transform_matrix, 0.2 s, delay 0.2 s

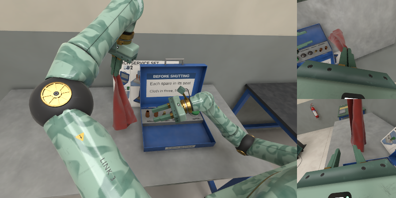R 490 118 223, 17 92 -35, 98 -18 1, 40. L 573 261 410, 10 24 -97, 62 74 24, 2. Base. Camera 129 284 688, 69 -24 -69, -29 -96 5
right matrix: 0.050 0.984 0.170 0.490 0.348 -0.177 0.921 0.118 0.936 0.013 -0.351 0.223; gripper: 0.040
left matrix: -0.777 0.622 0.095 0.573 0.624 0.744 0.237 0.261 0.076 0.244 -0.967 0.410; gripper: 0.002
base: 0.000 0.000 0.000

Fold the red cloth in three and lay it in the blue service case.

left matrix: -0.777 0.622 0.094 0.573 0.625 0.744 0.238 0.260 0.078 0.244 -0.967 0.410; gripper: 0.000
